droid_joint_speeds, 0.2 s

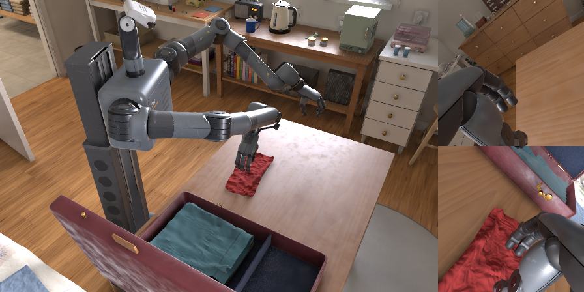R joints 89 5 -96 55 -85 103 -10, 457 71 50, -1 4 -100, -25 -97 -3, 50, tips 16 14 124, 27 80 125, 6 80 125, -16 80 121. L joints 87 78 -112 93 55 -22 63, 697 363 141, 13 0 -99, -99 4 -13, 41, tips 17 -18 124, 26 -75 124, 6 -75 124, -15 -75 121. Torso joints 606. Base. Camera 579 -1081 1054, -17 77 -62, 98 20 -2

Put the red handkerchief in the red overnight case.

[-0.07, -0.06, -0.05, -0.08, -0.04, -0.06, -0.01, 0.48, 0.000, 0.000, 0.000, 0.000, 0.000, 0.000, 0.000, 0.000, 0.000, 0.000, 0.000, 0.000, 0.00, 0.00, 0.00, 0.00, 0.00, 0.00, 0.00, 0.57, 0.000, 0.000, 0.000, 0.000, 0.000, 0.000, 0.000, 0.000, 0.000, 0.000, 0.000, 0.000, 0.000, 0.000, 0.000, 0.00]
